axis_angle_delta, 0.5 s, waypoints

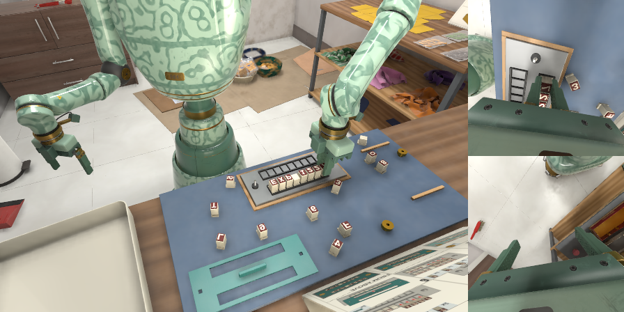R 365 -303 2, 0 0 -100, 0 100 0, 110. L 283 445 48, 0 0 -100, 84 54 0, 19. Base. Camera 829 348 585, -70 -19 -69, -22 97 -5

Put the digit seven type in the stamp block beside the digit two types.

right position: 0.0 0.0 0.0
left position: 0.1 -0.1 0.1; rotation: 0.78 0.58 0.23 0.1; gripper: 2.9
base: 0.0 0.0 0.0
